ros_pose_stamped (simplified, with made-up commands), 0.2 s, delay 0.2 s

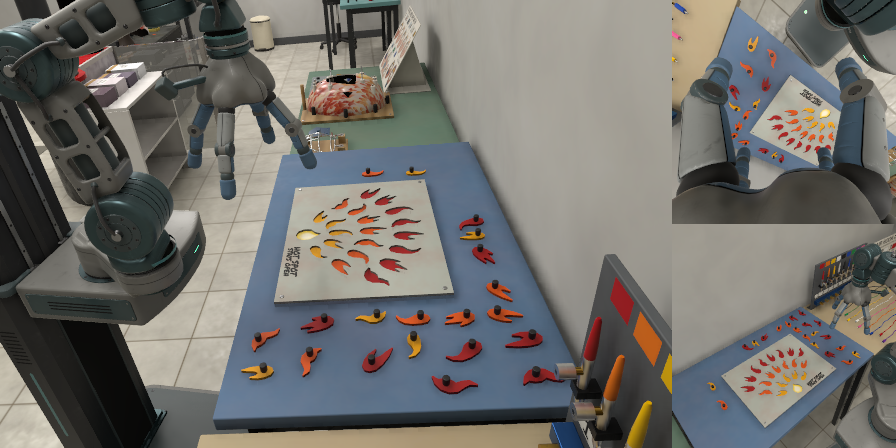R 403 -56 317, 0 0 -100, 0 100 0, 160, tips 0 -93 158, 93 0 158, 0 93 158, -93 0 158. Base. Camera 701 -730 642, -21 82 -53, 98 19 -9
pose: {position: {x: 0.4034, y: -0.0559, z: 0.3174}, orientation: {x: 0.000, y: 1.000, z: 0.000, w: 0.002}}
gripper: {position: 0.1604}
thumb: {thumb_x: 0.0000, thumb_y: -0.0933, thumb_z: 0.1576}
index: {index_x: 0.0931, index_y: 0.0000, index_z: 0.1576}
middle: {middle_x: 0.0000, middle_y: 0.0931, middle_z: 0.1576}
ring: {ring_x: -0.0931, ring_y: 0.0000, ring_z: 0.1576}
base: {forward: 0.0000, left: 0.0000, turn_left: 0.000}

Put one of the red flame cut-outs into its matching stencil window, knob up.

pose: {position: {x: 0.4071, y: -0.0544, z: 0.3160}, orientation: {x: 0.000, y: 1.000, z: 0.000, w: 0.000}}
base: {forward: 0.0778, left: 0.0049, turn_left: 0.130}
